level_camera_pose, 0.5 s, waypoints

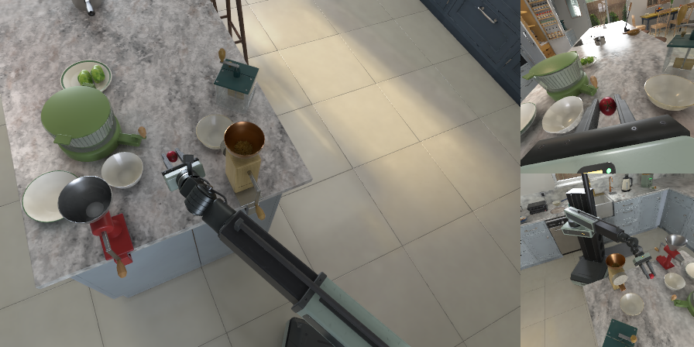R -190 966 553, -44 46 77, 87 0 50, 33. Camera 1097, 8 88 46, 100 -9 0
R453741388456546577587500550033

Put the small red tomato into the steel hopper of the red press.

R453710388456548576587500550031
